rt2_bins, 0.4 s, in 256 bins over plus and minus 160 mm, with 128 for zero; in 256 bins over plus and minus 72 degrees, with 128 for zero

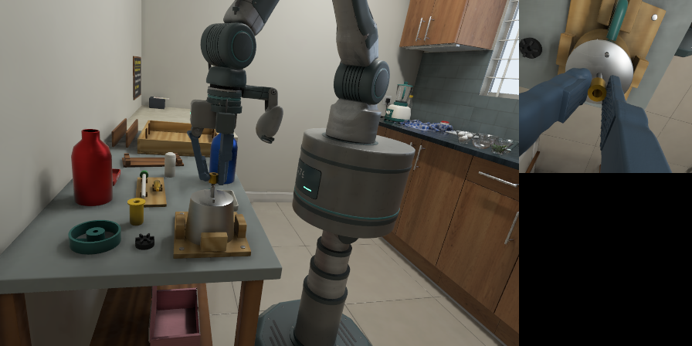R 495 225 960, 0 0 -100, -100 8 0, 16. Base. Camera 633 806 1171, -35 -89 -31, -94 33 12

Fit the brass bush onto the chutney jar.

0 129 128 126 128 128 128 233 128 128 128
